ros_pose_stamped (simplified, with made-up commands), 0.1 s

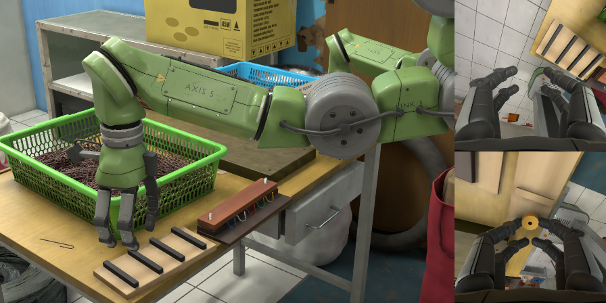R 444 -314 28, -5 15 -99, -96 -28 0, 23, tips 19 -19 146, 18 20 146, -18 9 143, -18 -10 143. L 440 403 149, 0 0 -100, 33 -94 0, 41, tips 18 29 147, 18 -29 147, -18 -28 147, -18 28 147. Base. Camera -127 933 621, 54 -74 -41, -81 -58 -1
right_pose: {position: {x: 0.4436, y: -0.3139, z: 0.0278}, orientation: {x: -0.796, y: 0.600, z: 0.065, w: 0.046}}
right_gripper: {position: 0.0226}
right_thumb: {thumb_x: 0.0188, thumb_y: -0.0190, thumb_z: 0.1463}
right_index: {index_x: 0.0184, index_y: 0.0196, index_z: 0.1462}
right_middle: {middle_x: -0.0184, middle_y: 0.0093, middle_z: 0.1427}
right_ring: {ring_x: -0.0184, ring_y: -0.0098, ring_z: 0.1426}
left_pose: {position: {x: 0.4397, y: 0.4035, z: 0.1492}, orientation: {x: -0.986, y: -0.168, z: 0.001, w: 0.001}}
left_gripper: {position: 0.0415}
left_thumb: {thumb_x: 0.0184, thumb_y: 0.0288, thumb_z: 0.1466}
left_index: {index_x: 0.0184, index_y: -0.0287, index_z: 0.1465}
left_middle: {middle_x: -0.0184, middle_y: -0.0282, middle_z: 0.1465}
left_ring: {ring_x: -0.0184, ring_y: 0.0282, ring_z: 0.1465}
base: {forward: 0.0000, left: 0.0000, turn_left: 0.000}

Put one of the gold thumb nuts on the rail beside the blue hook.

right_pose: {position: {x: 0.4437, y: -0.3139, z: 0.0281}, orientation: {x: -0.796, y: 0.600, z: 0.065, w: 0.046}}
right_gripper: {position: 0.0076}
right_thumb: {thumb_x: 0.0188, thumb_y: -0.0049, thumb_z: 0.1408}
right_index: {index_x: 0.0184, index_y: -0.0002, index_z: 0.1387}
right_middle: {middle_x: -0.0184, middle_y: -0.0001, middle_z: 0.1388}
right_ring: {ring_x: -0.0184, ring_y: -0.0014, ring_z: 0.1392}
left_pose: {position: {x: 0.4395, y: 0.4034, z: 0.1493}, orientation: {x: -0.986, y: -0.168, z: 0.000, w: 0.001}}
left_gripper: {position: 0.0413}
left_thumb: {thumb_x: 0.0184, thumb_y: 0.0288, thumb_z: 0.1464}
left_index: {index_x: 0.0184, index_y: -0.0290, index_z: 0.1463}
left_middle: {middle_x: -0.0184, middle_y: -0.0280, middle_z: 0.1469}
left_ring: {ring_x: -0.0184, ring_y: 0.0279, ring_z: 0.1467}
base: {forward: 0.0001, left: -0.0001, turn_left: 0.000}
